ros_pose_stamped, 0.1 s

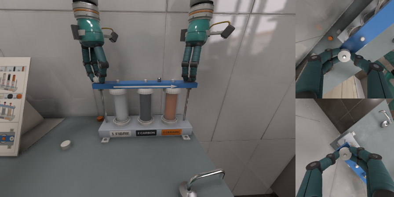R 540 -163 1009, 0 -1 -100, -82 57 -1, 21, tips 0 -20 145, 12 18 146, -12 18 146. L 540 134 1007, 0 0 -100, -73 -69 0, 21, tips 0 20 145, 12 -18 146, -12 -18 146. Base. Camera 201 -5 1077, 92 -4 -39, -5 -100 0
right_pose: {position: {x: 0.5403, y: -0.1625, z: 1.0090}, orientation: {x: 0.462, y: -0.887, z: 0.004, w: 0.001}}
right_gripper: {position: 0.0214}
right_thumb: {thumb_x: 0.0000, thumb_y: -0.0204, thumb_z: 0.1448}
right_index: {index_x: 0.0115, index_y: 0.0176, index_z: 0.1457}
right_middle: {middle_x: -0.0115, middle_y: 0.0185, middle_z: 0.1461}
left_pose: {position: {x: 0.5401, y: 0.1337, z: 1.0072}, orientation: {x: -0.919, y: 0.395, z: -0.002, w: 0.001}}
left_gripper: {position: 0.0213}
left_thumb: {thumb_x: 0.0000, thumb_y: 0.0202, thumb_z: 0.1447}
left_index: {index_x: 0.0115, index_y: -0.0183, index_z: 0.1462}
left_middle: {middle_x: -0.0115, middle_y: -0.0181, middle_z: 0.1460}
base: {forward: 0.0000, left: 0.0000, turn_left: 0.000}

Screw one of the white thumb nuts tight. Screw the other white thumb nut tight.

right_pose: {position: {x: 0.5403, y: -0.1615, z: 1.0101}, orientation: {x: 0.462, y: -0.887, z: 0.005, w: 0.000}}
right_gripper: {position: 0.0066}
right_thumb: {thumb_x: 0.0000, thumb_y: 0.0043, thumb_z: 0.1330}
right_index: {index_x: 0.0115, index_y: 0.0008, index_z: 0.1388}
right_middle: {middle_x: -0.0115, middle_y: -0.0013, middle_z: 0.1382}
left_pose: {position: {x: 0.5412, y: 0.1345, z: 1.0083}, orientation: {x: -0.920, y: 0.393, z: -0.002, w: 0.001}}
left_gripper: {position: 0.0065}
left_thumb: {thumb_x: 0.0000, thumb_y: -0.0052, thumb_z: 0.1321}
left_index: {index_x: 0.0115, index_y: 0.0004, index_z: 0.1382}
left_middle: {middle_x: -0.0115, middle_y: 0.0017, middle_z: 0.1382}
base: {forward: 0.0000, left: -0.0001, turn_left: 0.000}
